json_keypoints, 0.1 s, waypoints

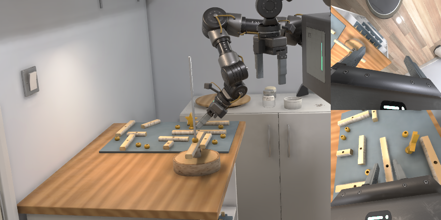R 526 -244 54, 69 -17 -70, -24 -97 0, 39. L 341 259 322, 0 0 -100, -34 94 -1, 110. Base. Camera 639 1719 611, 1 -97 -24, -100 1 -8
{"right": {"points": [443.4, -224.4, 138.3, 533.3, -215.6, 53.9, 519.3, -273.2, 53.9]}, "left": {"points": [340.8, 260.1, 441.7, 319.0, 320.6, 321.3, 363.4, 198.4, 322.0]}, "base": [0.0, 0.0, 0.000]}

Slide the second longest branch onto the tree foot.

{"right": {"points": [451.3, -227.6, 114.9, 540.8, -218.4, 30.2, 527.3, -276.1, 30.3]}, "left": {"points": [341.1, 259.6, 441.2, 319.2, 320.1, 320.8, 363.7, 198.0, 321.5]}}
